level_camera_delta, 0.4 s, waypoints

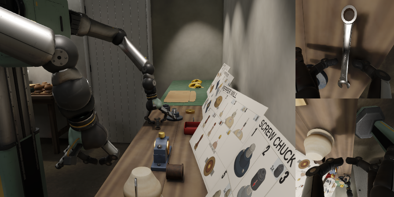R -141 294 584, 8 90 42, -98 -1 20, 4, tips 0 -12 129, 23 102 129, 0 10 131, -23 102 130. L 41 430 1324, 18 98 -3, -98 18 3, 31, tips 0 25 129, 23 -102 129, 0 -23 131, -23 -102 129. Base. Camera 435, -1 21 98, 100 4 0

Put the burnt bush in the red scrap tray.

R500500500500500500501t500500500i500500500m500500500r500502498 L490425476502504510499t500499500i500500500m500500500r500500500 B500500500
